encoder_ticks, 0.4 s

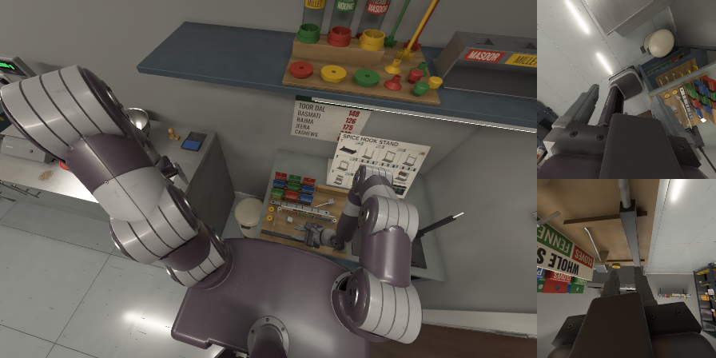R joints 2 78 27 103 -57 -56 131, 302 -42 85, 16 69 -70, -98 4 -19, 28. L joints 50 5 24 117 0 33 0, 254 422 392, 0 1 -100, 76 -65 0, 94. Torso joints 967. Base. Camera 10 17 978, 52 13 -85, 24 -97 0
2074,2938,2351,3218,1394,1408,3544,28,2619,2103,2318,3385,2044,2427,2043,94,967,0,0,2048

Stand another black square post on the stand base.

1925,3009,2281,3146,1335,1453,3806,29,2619,2101,2318,3386,2045,2427,2043,94,967,0,0,2048
